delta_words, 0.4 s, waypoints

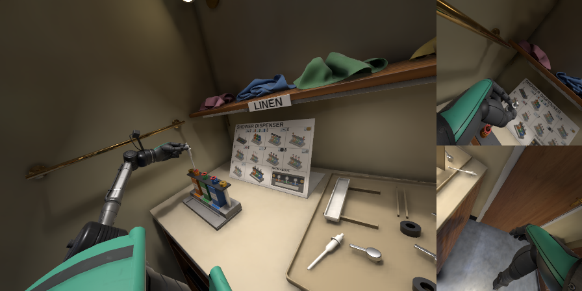R 372 346 -166, 0 100 0, 91 0 41, 96, tips 15 -12 123, 21 106 124, 4 106 125, -13 107 122, -28 104 102. L -197 169 706, 97 25 3, 2 1 -100, 3, tips 15 -34 124, 16 -59 126, 7 -45 66, -10 -42 59, -21 -40 53. Base. Head 67 9. Camera 440, -8 27 96, 96 27 0

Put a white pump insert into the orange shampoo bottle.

R right 0 L down 52 away 1 tipaway 0 close 2t500494499i501506498m500500500r500500500l500500500 B500500500 E500500
